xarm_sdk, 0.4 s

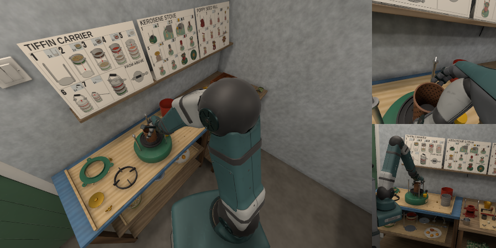R 513 293 192, 8 53 -85, 100 -8 4, 77, tips 16 1 125, 23 93 125, 7 93 125. Base. Camera 18 162 773, 65 -10 -75, -15 -99 0
arm.set_servo_cartesian([512.8, 293.2, 192.1, 177.5, -32.0, 86.5])
arm.set_gripper_position(683)
arm.move_thumb(15.6, 1.0, 124.6)
arm.move_index(23.5, 93.2, 125.3)
arm.move_middle(6.5, 93.1, 125.2)
base.move(0.0, 0.0, 0.0)

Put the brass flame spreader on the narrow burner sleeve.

arm.set_servo_cartesian([512.4, 292.3, 224.9, 177.5, -32.0, 86.5])
arm.set_gripper_position(682)
arm.move_thumb(15.5, 1.2, 124.6)
arm.move_index(23.5, 94.0, 125.2)
arm.move_middle(6.5, 92.9, 125.2)
